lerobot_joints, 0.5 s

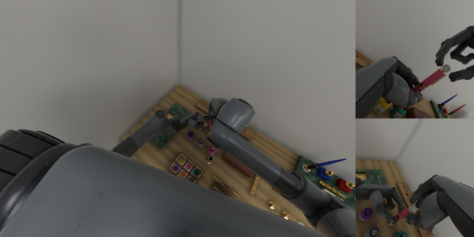R joints 23 34 -57 131 6 -90 58, 439 -16 232, 1 -2 -100, 97 25 0, 23, tips 16 27 124, 25 67 124, 6 67 125, -13 40 60. L joints -7 18 -20 96 112 -44 -10, 440 -12 143, -17 -99 -1, -98 17 -1, 8, tips 17 -34 124, 25 -59 125, 6 -59 124, -14 -42 56. Torso joints 791. Base. Head 20 60. Camera 113 23 729, 47 17 -87, 34 -94 0
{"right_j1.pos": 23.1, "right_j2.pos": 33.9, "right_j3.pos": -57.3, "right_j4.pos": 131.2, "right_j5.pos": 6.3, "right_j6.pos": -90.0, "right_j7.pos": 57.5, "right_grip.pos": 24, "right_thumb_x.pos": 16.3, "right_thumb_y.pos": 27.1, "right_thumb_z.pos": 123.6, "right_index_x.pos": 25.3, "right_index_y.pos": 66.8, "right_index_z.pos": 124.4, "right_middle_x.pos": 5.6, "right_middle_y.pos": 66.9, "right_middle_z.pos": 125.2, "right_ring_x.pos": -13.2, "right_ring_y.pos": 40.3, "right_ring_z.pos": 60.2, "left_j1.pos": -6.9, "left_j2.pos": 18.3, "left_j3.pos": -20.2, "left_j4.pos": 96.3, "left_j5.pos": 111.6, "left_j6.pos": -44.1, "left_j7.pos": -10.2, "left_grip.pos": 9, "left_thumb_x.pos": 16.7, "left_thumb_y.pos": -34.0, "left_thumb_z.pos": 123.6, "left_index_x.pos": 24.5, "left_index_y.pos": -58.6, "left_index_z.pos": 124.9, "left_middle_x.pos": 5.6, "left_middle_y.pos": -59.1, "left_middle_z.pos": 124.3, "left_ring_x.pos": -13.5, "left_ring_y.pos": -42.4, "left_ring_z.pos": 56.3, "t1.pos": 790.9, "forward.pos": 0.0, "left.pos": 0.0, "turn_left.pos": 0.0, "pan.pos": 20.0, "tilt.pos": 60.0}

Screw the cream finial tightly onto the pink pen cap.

{"right_j1.pos": 33.6, "right_j2.pos": 51.3, "right_j3.pos": -50.6, "right_j4.pos": 129.3, "right_j5.pos": 59.7, "right_j6.pos": -62.4, "right_j7.pos": -1.9, "right_grip.pos": 26, "right_thumb_x.pos": 16.3, "right_thumb_y.pos": 25.8, "right_thumb_z.pos": 123.5, "right_index_x.pos": 25.8, "right_index_y.pos": 67.9, "right_index_z.pos": 124.4, "right_middle_x.pos": 5.6, "right_middle_y.pos": 67.6, "right_middle_z.pos": 124.2, "right_ring_x.pos": -13.3, "right_ring_y.pos": 39.9, "right_ring_z.pos": 65.7, "left_j1.pos": -6.9, "left_j2.pos": 18.2, "left_j3.pos": -20.2, "left_j4.pos": 96.2, "left_j5.pos": 111.6, "left_j6.pos": -44.1, "left_j7.pos": -10.3, "left_grip.pos": 0, "left_thumb_x.pos": 19.8, "left_thumb_y.pos": -55.9, "left_thumb_z.pos": 115.4, "left_index_x.pos": 23.6, "left_index_y.pos": -45.0, "left_index_z.pos": 119.8, "left_middle_x.pos": 5.6, "left_middle_y.pos": -50.8, "left_middle_z.pos": 120.8, "left_ring_x.pos": -13.3, "left_ring_y.pos": -41.6, "left_ring_z.pos": 56.8, "t1.pos": 791.2, "forward.pos": 0.0, "left.pos": 0.0, "turn_left.pos": 0.0, "pan.pos": 19.9, "tilt.pos": 59.9}
